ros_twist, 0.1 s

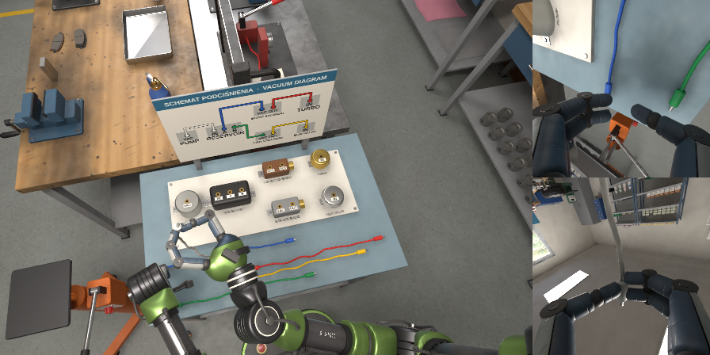R 463 198 477, 69 67 25, -71 70 10, 3, tips 0 -9 125, 12 11 131, -12 12 130. L 447 333 65, 44 8 -90, -90 0 -44, 23, tips 0 20 129, 12 -19 131, -12 -19 131. Base. Camera 255 85 1075, 39 -13 -91, -31 -95 0

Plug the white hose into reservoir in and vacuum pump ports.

right_twist: {linear: {x: -0.004, y: 0.003, z: -0.004}, angular: {x: 0.00, y: 0.00, z: 0.00}}
right_gripper: {position: 0.000}
right_thumb: {thumb_x: 0.000, thumb_y: -0.020, thumb_z: 0.020}
right_index: {index_x: 0.000, index_y: 0.020, index_z: 0.015}
right_middle: {middle_x: 0.000, middle_y: 0.020, middle_z: 0.015}
left_twist: {linear: {x: 0.000, y: 0.000, z: 0.000}, angular: {x: 0.00, y: 0.00, z: 0.00}}
left_gripper: {position: 0.023}
left_thumb: {thumb_x: 0.000, thumb_y: 0.000, thumb_z: 0.000}
left_index: {index_x: 0.000, index_y: 0.000, index_z: 0.000}
left_middle: {middle_x: 0.000, middle_y: 0.000, middle_z: 0.000}
cmd_vel: {linear: {x: 0.000, y: 0.000}, angular: {z: 0.00}}
